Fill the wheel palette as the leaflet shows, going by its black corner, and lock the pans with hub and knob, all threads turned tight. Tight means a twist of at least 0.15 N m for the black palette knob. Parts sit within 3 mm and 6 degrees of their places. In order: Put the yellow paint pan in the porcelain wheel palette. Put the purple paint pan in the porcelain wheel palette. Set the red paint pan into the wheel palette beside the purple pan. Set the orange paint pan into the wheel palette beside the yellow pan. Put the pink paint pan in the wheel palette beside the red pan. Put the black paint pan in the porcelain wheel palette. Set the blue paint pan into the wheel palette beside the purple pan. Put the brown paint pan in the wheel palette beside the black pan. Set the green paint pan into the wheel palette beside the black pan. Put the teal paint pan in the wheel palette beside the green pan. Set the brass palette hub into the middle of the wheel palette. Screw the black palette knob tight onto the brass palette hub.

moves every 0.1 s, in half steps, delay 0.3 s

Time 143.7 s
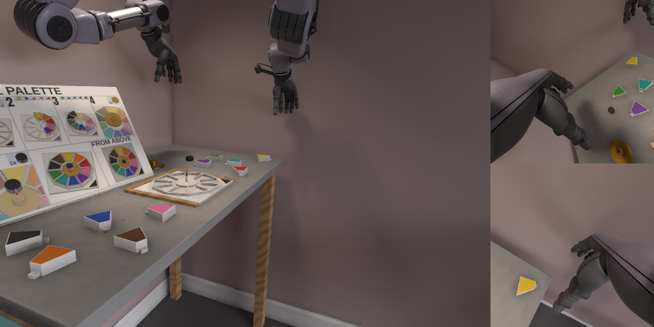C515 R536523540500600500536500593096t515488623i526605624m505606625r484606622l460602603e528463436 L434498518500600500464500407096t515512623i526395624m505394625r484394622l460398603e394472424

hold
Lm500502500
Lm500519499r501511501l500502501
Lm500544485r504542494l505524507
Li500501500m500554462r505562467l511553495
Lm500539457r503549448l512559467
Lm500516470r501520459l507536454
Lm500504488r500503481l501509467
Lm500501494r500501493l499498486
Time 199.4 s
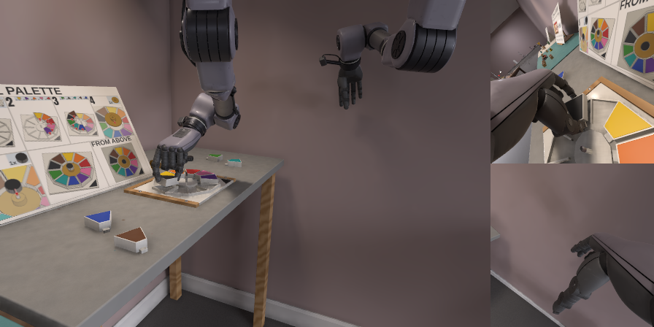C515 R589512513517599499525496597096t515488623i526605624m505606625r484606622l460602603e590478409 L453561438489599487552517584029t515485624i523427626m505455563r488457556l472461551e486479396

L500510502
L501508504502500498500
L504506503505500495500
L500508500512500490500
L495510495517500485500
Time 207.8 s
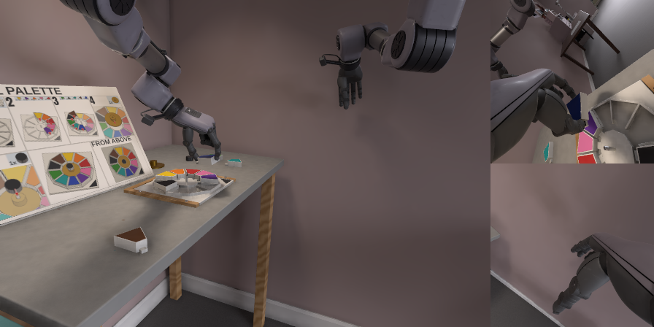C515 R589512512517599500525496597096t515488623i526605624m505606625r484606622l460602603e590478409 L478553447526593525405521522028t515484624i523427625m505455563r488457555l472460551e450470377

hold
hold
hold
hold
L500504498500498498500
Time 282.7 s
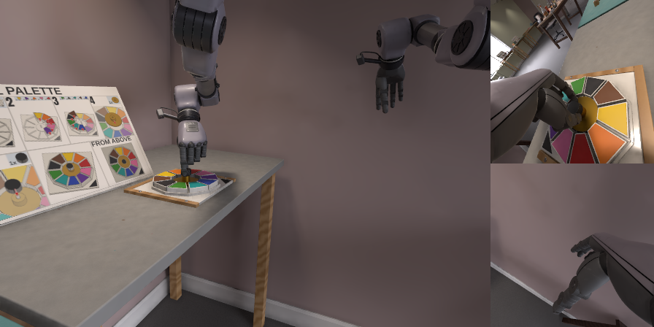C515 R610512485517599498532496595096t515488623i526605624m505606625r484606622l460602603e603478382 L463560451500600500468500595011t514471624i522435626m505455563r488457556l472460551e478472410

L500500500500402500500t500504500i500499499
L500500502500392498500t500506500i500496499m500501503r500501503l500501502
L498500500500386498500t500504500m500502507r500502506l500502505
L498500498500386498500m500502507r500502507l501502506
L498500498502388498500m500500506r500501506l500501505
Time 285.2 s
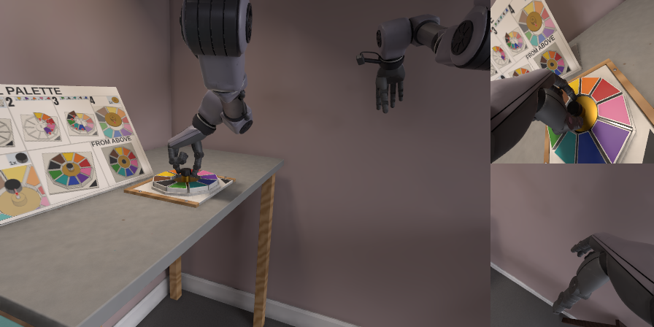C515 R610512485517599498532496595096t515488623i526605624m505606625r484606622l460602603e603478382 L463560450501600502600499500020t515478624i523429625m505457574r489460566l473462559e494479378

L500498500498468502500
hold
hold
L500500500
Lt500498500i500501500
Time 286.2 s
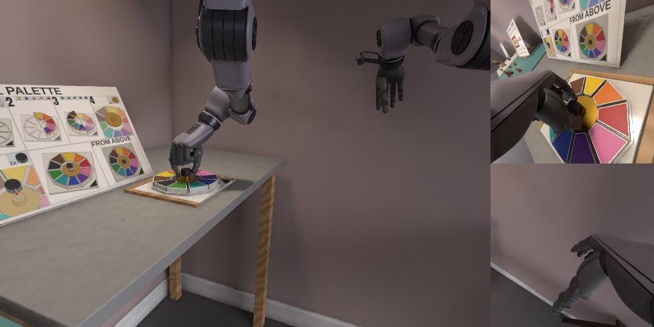C515 R610512485517599498532496595096t515488623i526605624m505606625r484606622l460602603e603478382 L463560451500600501585500553013t515473624i522433625m505457574r489460566l473462559e494479390

L498502500500576500500t502484494i499514494
L498502500500596500500m500500497r500500497l500500497
L496500499502612500500t502483495i499515495m500500497r500500497
L496500501502616500500m500500497l500500498
L496500501502616500500m500500497r500500497l500500498
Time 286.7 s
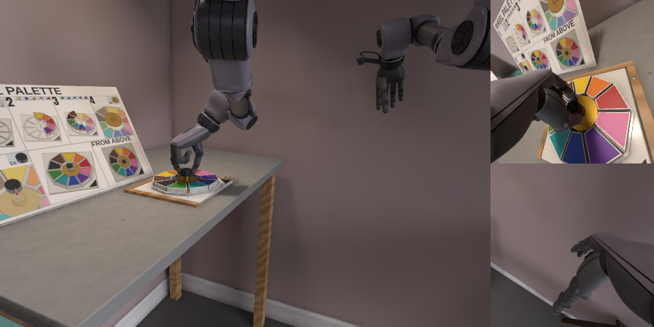C515 R610512485517599498532496595096t515488623i526605624m505606625r484606622l460602603e603478382 L463560451500600499600499495009t515471623i522436624m505457571r489460563l473462557e493479375

L498500502502612498500m500500497r500499497l500500498
L498500502502604498500
L498498502502592498500m500500497r500499497l500499498
L497498504502580500500
L495500503502574500500
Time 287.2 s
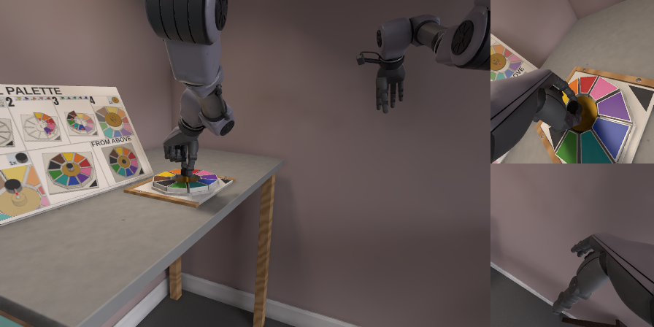C515 R610512485516599498532496595096t515488623i526605624m505606625r484606622l460602603e603478382 L463560451500600499546499411010t514471624i522436624m505457566r488459558l473462554e480475357

L497500504500574498500m500499498r500499499l500499498
L497500504500574498500
L497500504500576500500
L499500506500586500500
L499500506498592498500
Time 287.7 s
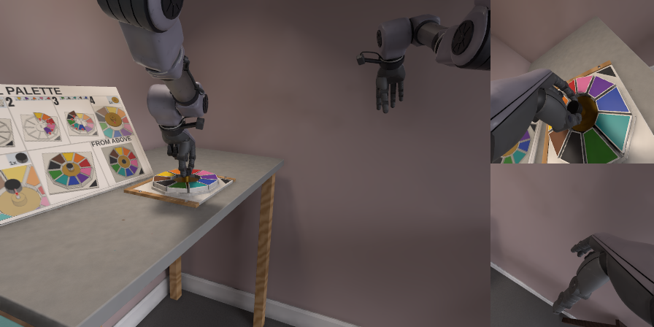C515 R610512485517599498532496595096t515488623i526605624m505606625r484606622l460602603e603478382 L463560451500600500477500403010t515471624i522436624m505456563r488457556l472461551e465471359

L501498504498602498500
L501498504498608498500
L501500504498614498500
L503498505498618498500
L503498505498616498500
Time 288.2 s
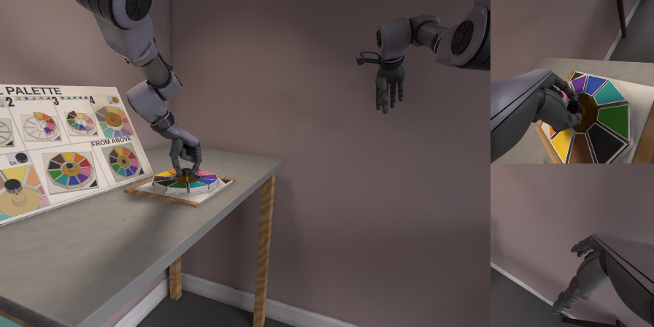C515 R610512485517599498532496595096t515488623i526605624m505606625r484606622l460602603e603478382 L463560451499600500410499456010t515471624i522436624m505456563r488457556l472461551e453468376

L506500503498616500500
L506500503498614500500
L506500501498614500500
L506498501498606500500
L506498501498590502500
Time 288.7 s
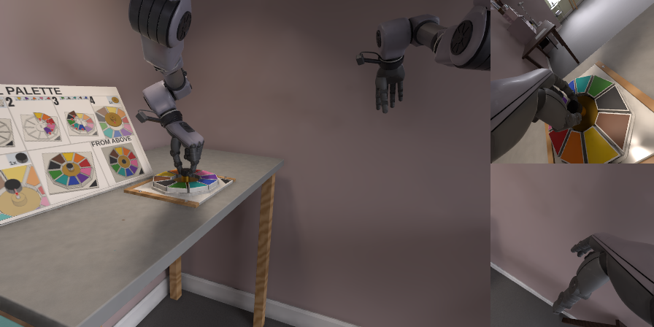C515 R610512485517599498532496595096t515488623i526605624m505606625r484606622l460602603e603478382 L463560451500600501419499559010t515470624i522436625m505456563r488457556l472461551e467472403

L504498501498558502500
L504500501498524502500
hold
hold
L504498501500496500500t501485496i499514496l500499500
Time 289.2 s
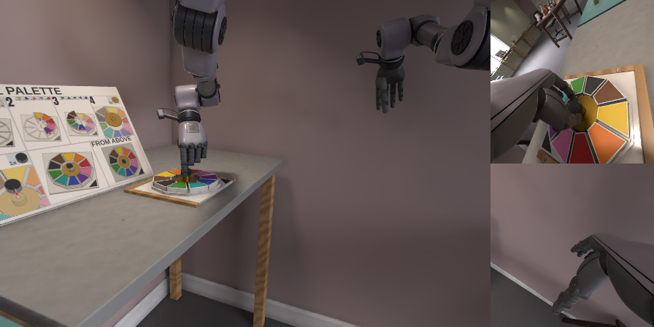C515 R610512485517599498532496595096t515488623i526605624m505606625r484606622l460602603e603478382 L463560451500600500473500596010t515470624i522436625m505456563r488457556l472461551e480473410

L504500501500490500500t501493498i500506498
L504500501500478500500t501500500i500500499l500501500
L504500501500464500500t500501500i500499500l500501500
L502500502500440498500
L500500502500418498500t500500499i500499500
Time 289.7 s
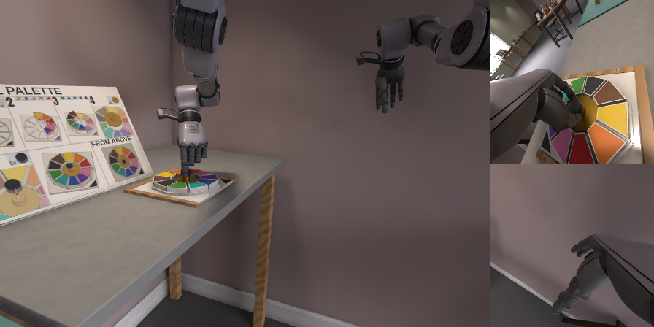C515 R610512485517599498532496595096t515488623i526605624m505606625r484606622l460602603e603478382 L463560451499600500466500594011t515471624i522435625m505456563r488457556l472460551e478472410

L496500501500402500500t500501500i500499500
L498500502500392500500t501502500i500498500
L496498499500388498500
L496498499500386498500t500503500m500501505r500502504l500501503
L496500499502384498500i500499500m500501506r500501505l500501504
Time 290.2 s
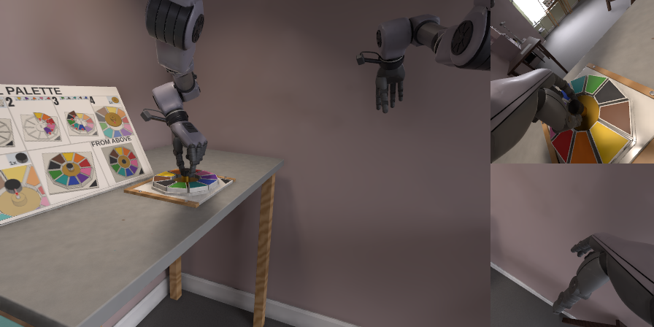C515 R610512485516599498532496595096t515488623i526605624m505606625r484606622l460602603e603478382 L464560452499600500410499543015t515474624i522432625m505456563r488457556l472461551e464471400

L498500500502386498500t500502500m500500506r500501505l500501505
L498500498502386498500i500499501m500500506r500501506l500501505
L498500498502386500500t500501501m500500505l500501504
L498500498502398500500i500499500r500501504l500500503
L500498498504408501500m500500502
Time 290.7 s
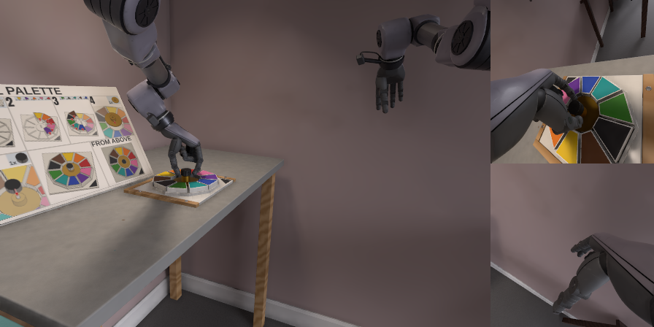C515 R610512485516599498532496595096t515488623i526605624m505606625r484606622l460602603e603478382 L463560452499600499418499442018t515477624i523430625m505456570r489459562l473462556e453468374

L498498500504416501500r500500501
L500500498502422500500
L502500498502424502500
L502500498502426502500
L502500500502424502500
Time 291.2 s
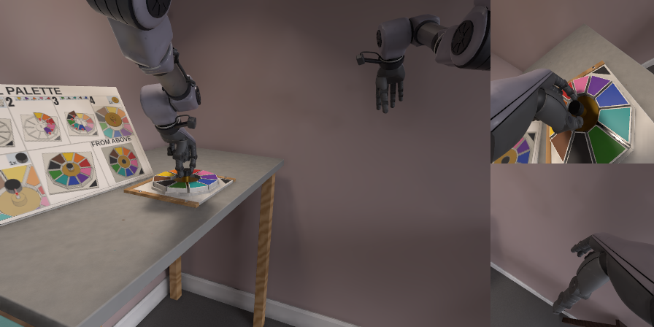C515 R610512485516599498532496595096t515488623i526605624m505606625r484606622l460602603e603478382 L462560451501600499490499401020t515478625i523429625m505457574r489460566l473462559e467471358

L500502500500422502500
L502502500500414502500
L502500498500402502500
L502498500500390502500
L502500500500388502500
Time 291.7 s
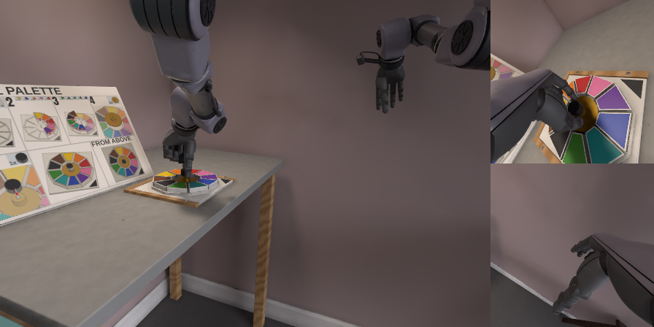C515 R610512485517599498532496595096t515488623i526605624m505606625r484606622l460602603e603478382 L462560451501600499559499419020t515478625i523429625m505457574r489460566l473462559e482475359

L502500500500388502500
L504500501498388502500
L504498501496394501500
L502498500496406501500
L502500498498432500500
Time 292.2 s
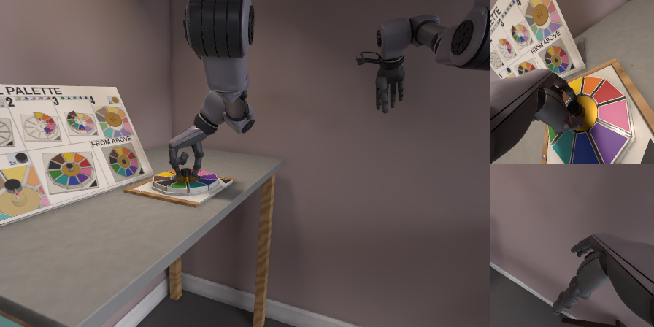C515 R610512485517599498532496595096t515488623i526605624m505606625r484606622l460602603e603478382 L463560450501600502599499511020t515478625i523429625m505457574r489460566l473462559e494479378

L500500500498468500500
L500500498
hold
hold
L500500500500504500500t500496499i500502500
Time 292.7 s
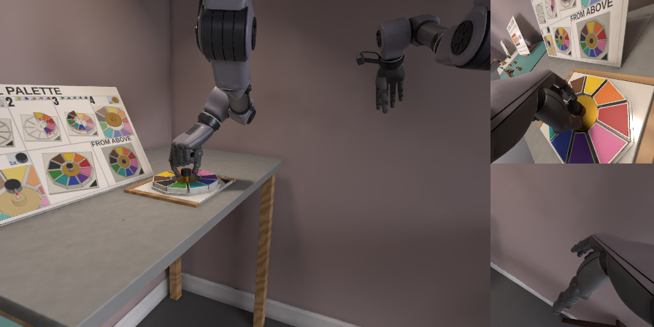C515 R610512485517599498532496595096t515488623i526605624m505606625r484606622l460602603e603478382 L463560450500600501582500558020t515478625i523429625m505457574r489460566l473462559e494479391

L500500502500510500500t500494499i499506500
L500500500500522500500t500495500i499509500
L498500500500534500500t500497500i499504500
L498500498500550500500t500501500i500501500
L500500500500568500500t501494498i500506498m500500499r500500499l500500499
L498502500500588500500t501487497i499512496m500500497r500500497l500500497
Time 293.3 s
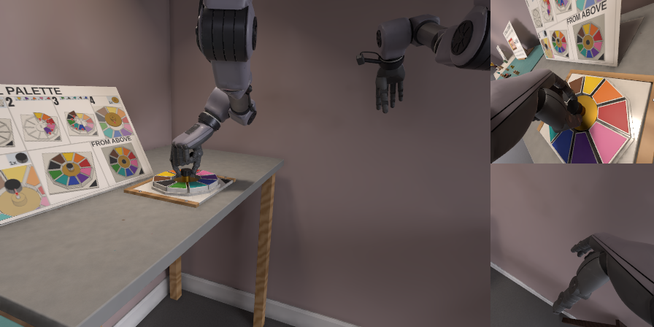C515 R610512485517599498532496595096t515488623i526605624m505606625r484606622l460602603e603478382 L463560451500600500588500547012t515473624i522435626m505457574r489460566l473462559e495479387

L498502500500606500500t502483495i499518493
L498500500502614500500m500500497r500500497l500500498
L498500500502614498500t502483495m500500497r500500497l500500498
L498500502502612498500m500500497r500500497l500500498
L498500502502610498500m500500497r500500497l500500498
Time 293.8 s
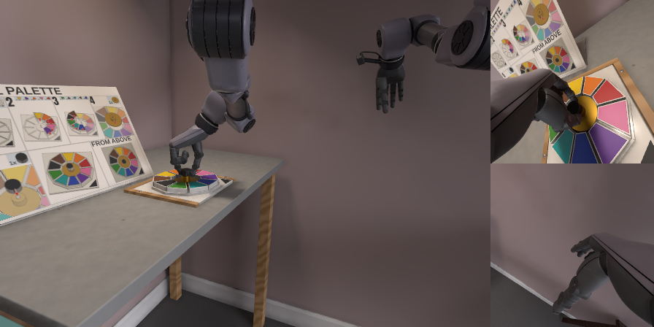C515 R610512485517599498532496595096t515488623i526605624m505606625r484606622l460602603e603478382 L463560451500600499596500471010t514471624i522436625m505457571r489460563l473462557e490478367

L498498502502596498500
L496498501502582498500t504483495m500500497r500499497l500499498
L496500501500574500500
L495500503500574500500m500500497l500499498
L497500504500572498500t502483495m500499498r500499499
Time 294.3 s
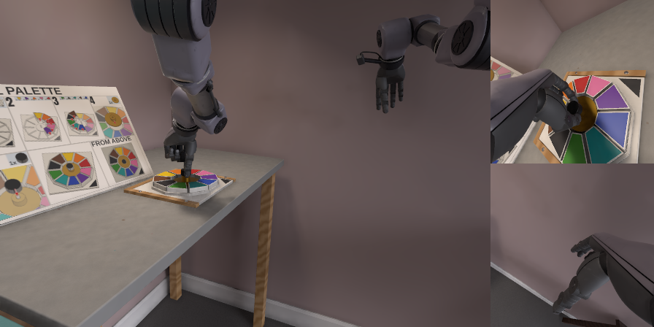C515 R610512485516599498532496595096t515488623i526605624m505606625r484606622l460602603e603478382 L463560451500600500530500404010t514471624i522437625m505456567r489460559l473462554e475473357

L497500504500576498500
L499500504500582498500i499516495m500499499r500499499l500499499
L499498504500588498500
L499498504498598498500
L501500504498606498500
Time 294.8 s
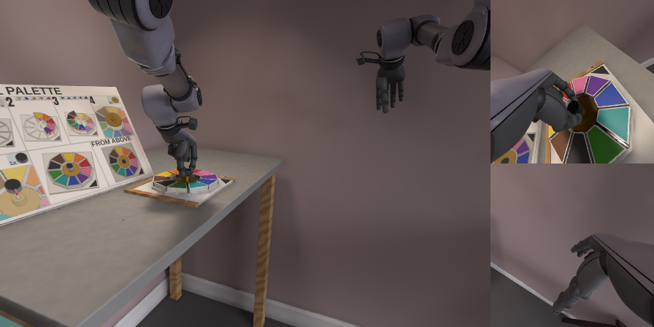C515 R610512485517599498532496595096t515488623i526605624m505606625r484606622l460602603e603478382 L463561451499600500461500408010t515471624i522437625m505456564r488458557l472461552e459469363

L501500504500614498500
L501498504500616498500
L503498505498614500500
L503500505498618500500
L504500503498616500500
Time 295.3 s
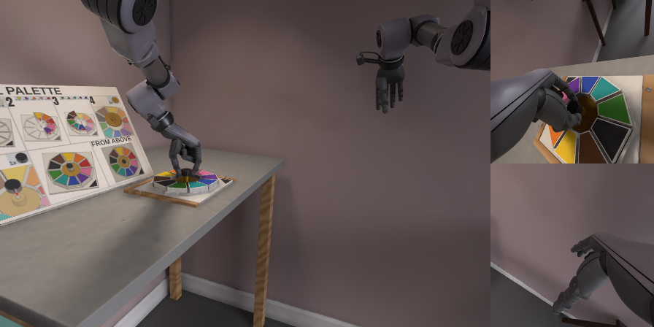C515 R610512485517599498532496595096t515488623i526605624m505606625r484606622l460602603e603478382 L463561451499600501402499479010t515471624i522437625m505455563r488458556l472460551e455470385

L504498503498614500500
L506498503498608502500
L506498503498598502500
L506498501498576502500
L504498501498538502500
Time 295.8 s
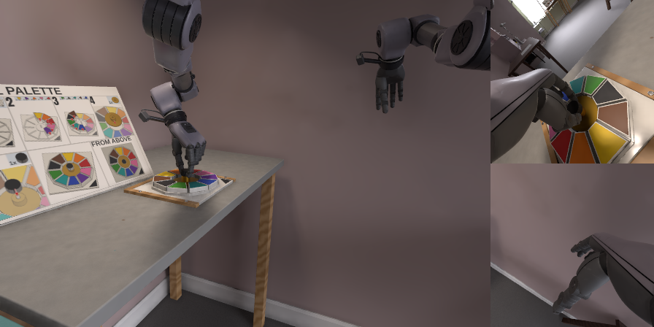C515 R610512485517599498532496595096t515488623i526605624m505606625r484606622l460602603e603478382 L463560451501600501435499576010t514471624i522436625m505455563r488458556l472460551e473472408

L504500503
L504500503500502500500
hold
hold
L504498503500496500500t501490498i499511497
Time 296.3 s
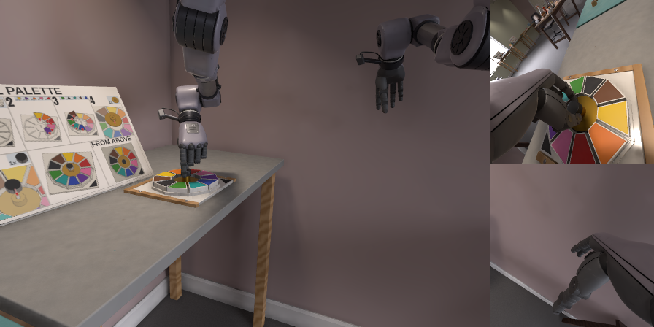C515 R610512485517599498532496595096t515488623i526605624m505606625r484606622l460602603e603478382 L463560451500600500474500596010t515471624i522436625m505455563r488458556l472460551e480473410

L504500503500490500500t500498500i500502500
L504500503500476500500t500501500i500499500
L504500503500462500500
L502500502500440500500t500501500
L500498502500418500500t500501500i500500499
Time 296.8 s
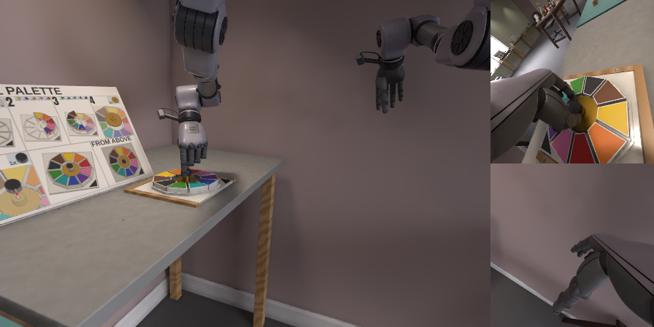C515 R610512485517599498532496595096t515488623i526605624m505606625r484606622l460602603e603478382 L463560451500600500469500595012t514472624i522435626m505455563r488458556l472460551e478472410

L498500502500402498500t500504500i500497500
L496500501500392498500t500505500i500496500
L496498499500388498500t500503500m500500501r500500501l500500501
L498498500500386498500t501501500m500501505r500501505l500501504
L498500498500384498500m500502507r500502506l501502505
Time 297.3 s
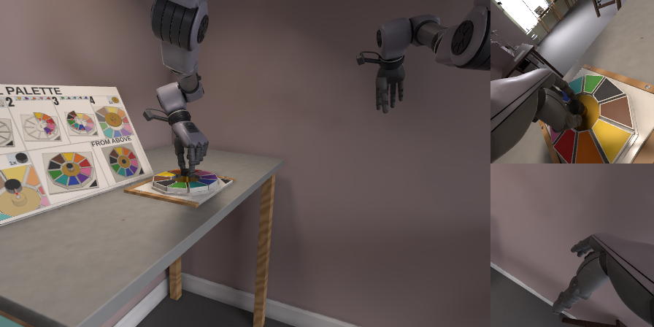C515 R610512485516599498532496595096t515488623i526605624m505606625r484606622l460602603e603478382 L464561452499600500415499552017t514475624i522432626m505455563r488458556l472460551e464471400

L496500497502388498500m500501507r500502506l501502506
L496500497502386498500m500500506r500501505
L496500497502388500500l500500503
L498500498502398500500r500500502
L500500498504408501500m500500501
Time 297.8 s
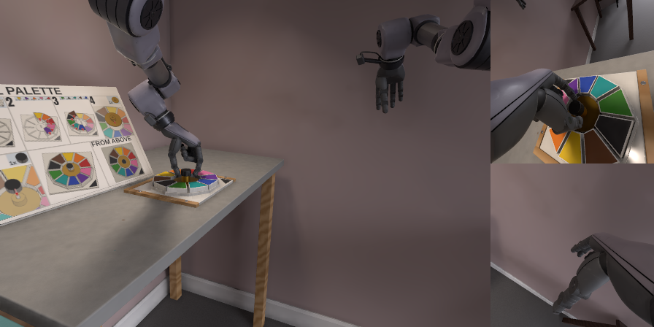C515 R610512485516599498532496595096t515488623i526605624m505606625r484606622l460602603e603478382 L463560452499600499412499452019t515477624i523429626m505457571r489460563l473462557e453468374

L500500500502416500500
L500500498502420500500
L500500498502422502500
L503502496502424502500
L502500498502422502500
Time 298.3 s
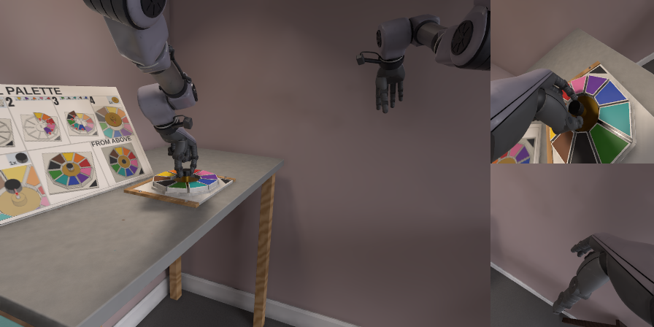C515 R610512485516599498532496595096t515488623i526605624m505606625r484606622l460602603e603478382 L462560451501600499482499402019t515477624i523429626m505457574r489460566l473462559e467471358

L502500500500420502500
L502502498500414502500t500501500
L502502498500402502500
L502500498500392502500
L502498500500388502500
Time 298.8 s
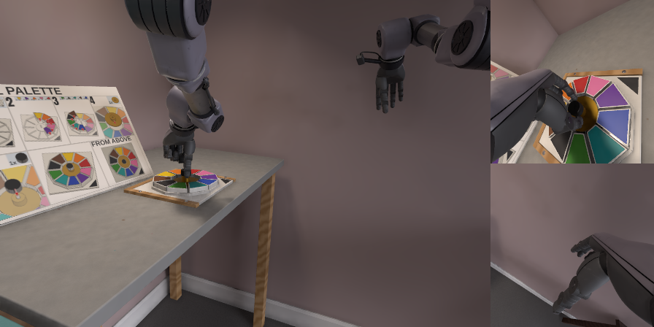C515 R610512485517599498532496595096t515488623i526605624m505606625r484606622l460602603e603478382 L462560451501600500552499415019t515477624i523429626m505457574r489460566l473462559e482475359

L502498500498388502500
L502500500498388502500
L502500500498392502500
L504498499496406501500
L502498498496432501500
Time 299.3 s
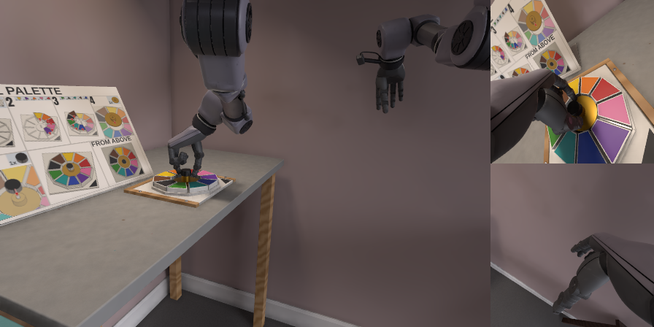C515 R610512485517599498532496595096t515488623i526605624m505606625r484606622l460602603e603478382 L463560451501600501600499500020t515478624i523429626m505457574r489460566l473462559e494479378

L500498500496466501500
hold
hold
L500500500
L500500500500502500500t500498500i500504500
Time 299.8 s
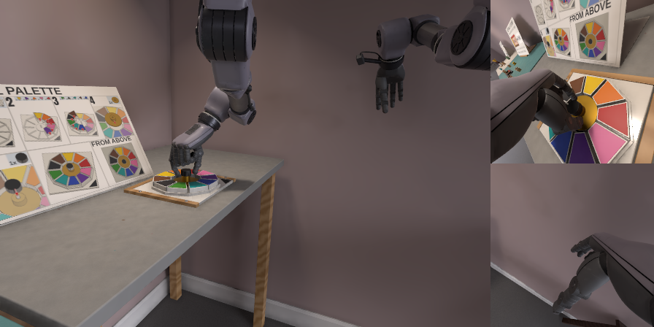C515 R610512485517599498532496595096t515488623i526605624m505606625r484606622l460602603e603478382 L463560450500600500582500558020t515478624i523429626m505457574r489460566l473462559e494479391

L500500500500506500500t500494500i499507500
L500500498500514500500t500491500
L500500500500524500500t500491501i500506500
L500502500500538500500t500500499i500504499
L498502498500558500500t501494498i499511497m500500499r500500499l500500499
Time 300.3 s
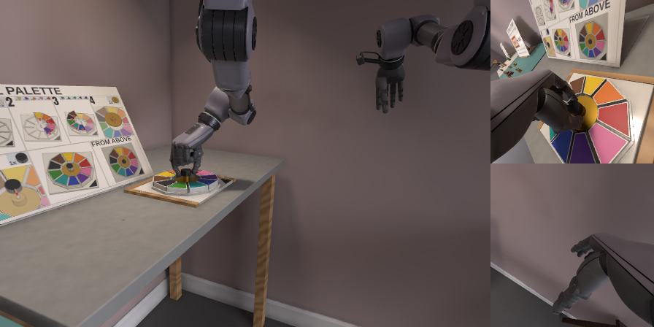C515 R610512485517599498532496595096t515488623i526605624m505606625r484606622l460602603e603478382 L463560450500600500585500553013t515473624i522434626m505457574r489460566l473462559e494479390

L498502498500578498500t502487495i499517494m500500497r500500497l500500497
L500500500502598498500t502483495i499518493
L498500500502610500500t501483495m500500497r500500497l500500498
L498500502502614500500t502482495i499518493m500500497r500500497l500500498
L498500502502614498500m500500497l500500498
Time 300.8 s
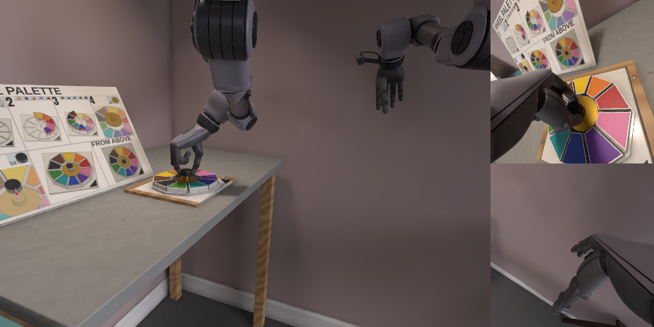C515 R610512485516599498532496595096t515488623i526605624m505606625r484606622l460602603e603478382 L463560451500600500600500494010t515472624i522437625m505457572r489460563l473462557e493479374

L498500500502612498500m500500497r500500497l500500498
L498500500502604500500
L498498502502590500500m500500497r500499497l500499498
L498498502500580498500
L498500502500576498500m500500497l500499498
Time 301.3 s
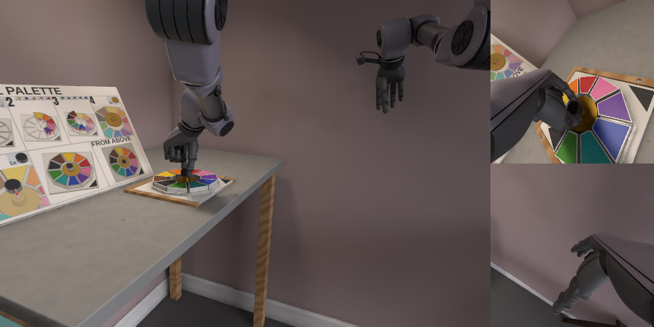C515 R610512485516599498532496595096t515488623i526605624m505606625r484606622l460602603e603478382 L463561451500600500546500411010t514472624i522438625m505457567r489460559l473462554e480475358

L498500502500572500500m500499498r500499499
L498500502500574500500
L498500502500576498500m500499499r500498499l500499499
L497500504498586498500
L499500504498592498500
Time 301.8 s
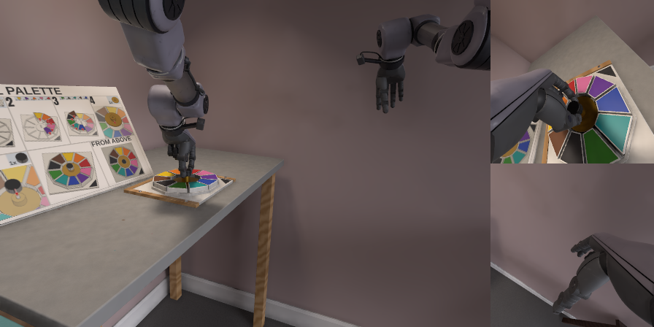C515 R610512485517599498532496595096t515488623i526605624m505606625r484606622l460602603e603478382 L463561451499600500477500403010t514472624i522438625m505456563r488458556l473461552e465471359

L499498504498604498500
L501498504500610498500
L501500504500612498500
L501498504498616498500
L501498504498616500500
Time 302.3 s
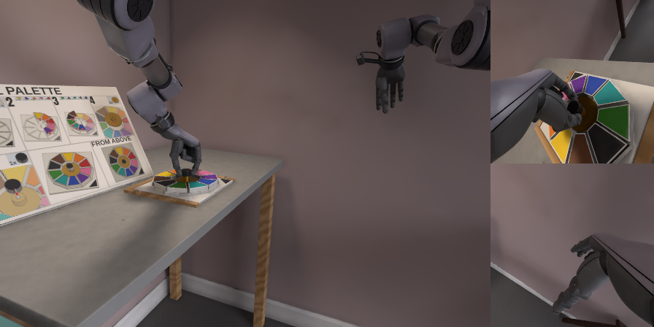C515 R610512485517599498532496595096t515488623i526605624m505606625r484606622l460602603e603478382 L463561451499600500410499457010t515472624i522437625m505455563r488457556l472460551e453469377

L504500503498614500500
L504498503498618500500
L504498503498618500500
L504498503498606502500
L504498503498588502500
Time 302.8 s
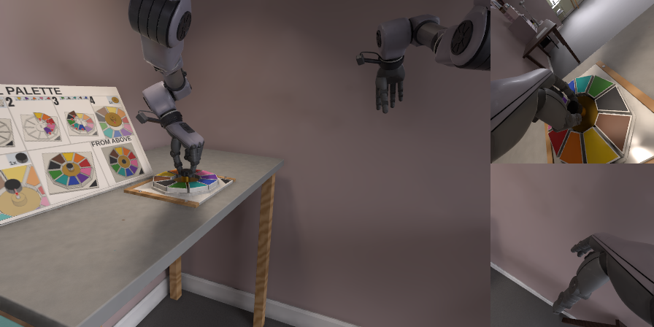C515 R610512485517599498532496595096t515488623i526605624m505606625r484606622l460602603e603478382 L463561451500600501420499559010t515471624i522437625m505455563r488457556l472460551e467472403

L504498503498560502500
hold
L504498503500506500500
hold
Lt503484495i499516494
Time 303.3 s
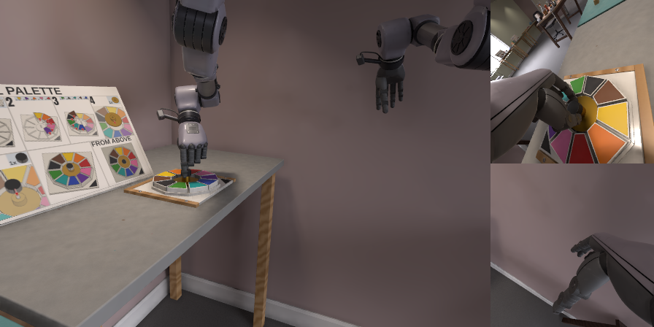C515 R610512485517599498532496595096t515488623i526605624m505606625r484606622l460602603e603478382 L463561451500600500473500596010t515471624i522437625m505455563r488457556l472460551e480473410

L504498503500496500500t501493498i499507498
L504500503500492500500t499500500i500499500
L504500503500482500500t500501500
L504498503500468500500
L502500502500448500500t500501500i500500499
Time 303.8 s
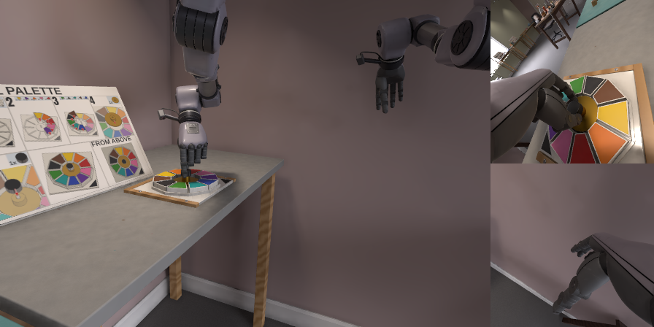C515 R610512485516599498532496595096t515488623i526605624m505606625r484606622l460602603e603478382 L463561451500600500472500596012t515472624i522436626m505455563r488457556l472460551e479473410

L497500504500426500500t500502500i500499500
L498500502500406500500t500505500i500496500m500500502r500501502l500501501
L496498501500392498500i500495500m500501506r500501505l500501504
L496500499500388498500t500502500r500503506l500501504
L496500499500388498500i500499500m500500506r500502506l500501505
